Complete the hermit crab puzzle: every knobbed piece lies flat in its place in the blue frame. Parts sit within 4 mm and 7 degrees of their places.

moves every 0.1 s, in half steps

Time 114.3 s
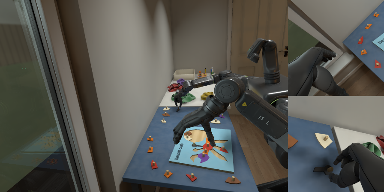C518 R561651620500600500443500582012t515527624i515566626m506543574r490540566l479539560e654590597 L535590386500600500589500455096t515512623i521394624m504394625r487393622l472396602e605586332

R500524500t500503500i500497500
R502518500t500505500i500494500
R502510500t500505500
Rt500504500i501494500
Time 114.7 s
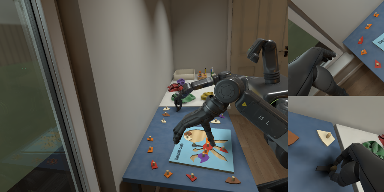C518 R561655620500600500443500582006t515532624i515561626m506544574r490540566l479539560e654592597 L535590386500600500589500455096t515512623i521394624m504394625r487393622l472396602e605586332

Rt500504500i501494500
Rt500504500i501494500
Rt500501500i500497499
R502496500t501506498i501493497m500500499r500500499l500500499
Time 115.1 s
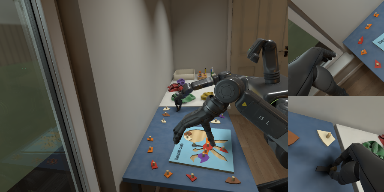C518 R561655620500600500443500582002t515533625i516557626m506544574r490540566l479539560e654592597 L535590386500600500589500455096t515512623i521394624m504394625r487393622l472396602e605586332

R502484500t501512496i502488495m500500497r500500497l501500497
R502470498t502515495i503486495
R502458488500496500500i502487495m500500497r500500497l501501497
R503454474500490498500i502486495m500500497r500500497e508482502
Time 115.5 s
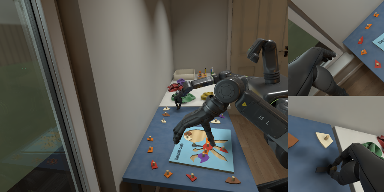C518 R561650619500600500442500582000t515535624i517556626m506544571r490540563l479539557e655590597 L535590386500600500589500455096t515512623i521394624m504394625r487393622l472396602e605586332

R499456446500478498500m500500497r500500497l501500498e510482502
R498462418498468498500m500500497r500500497l500500498e516488502
R498474396498458498500
R498486384498452496500m500500497r500501497l500500498
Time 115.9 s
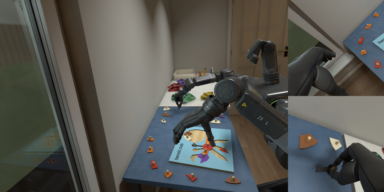C518 R561643603501600500426501567000t515535624i516556626m506544568r490540559l479540554e657588597 L535590385500600500589500455096t515512623i521394624m504394625r487393622l472396602e604587332

R499492378500450496500
R497492378500450496500t502514495m500500497l500501498
R497492378498450496500e476492496
R499494378498450496500m500501498r500501499e472488495
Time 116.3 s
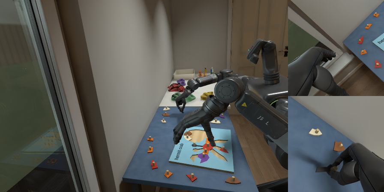C518 R560641577505600501407504535000t515535624i516556626m506544564r490541557l478541552e654587597 L535590385500600500589500455096t515512623i521394624m504394625r487393622l472396602e604586332

R499494380500452496500
R499498378500452496500t502512496i502488495m500501499r499501499l500501499
R497496378500450496500t501510497i501489496m500500499r499501499
R499498378500450496500t501506499i501494498
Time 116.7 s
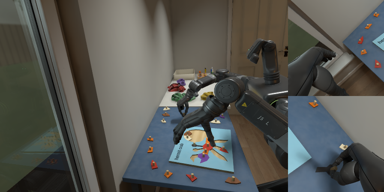C518 R559641551507600504400507500001t515535624i516556625m506545563r490542556l478542551e645586595 L535590385500600500589500455096t515512623i521394624m504394625r487393622l472396602e604586332

R499498378500450498500i501494498m500500501r500501500l501500501e436490479
R499498378500450498500t501507498r500500501e433488475
R499498378502450498500e425490466
R501502378502452498500i501493498m500499501r500500501e419496458
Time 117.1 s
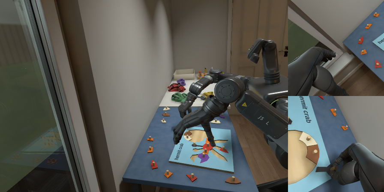C518 R558641525507599508407509463002t515534624i516557626m506545564r490542557l479542552e629584589 L535590385500600500589500455096t515512623i521394624m504394625r487393622l472396602e605586332

R499502380502452498500t501507498e419496452
R499502380502450498500e417498444
R500502382502450498500e419500436
R501504380502452500500e421502428
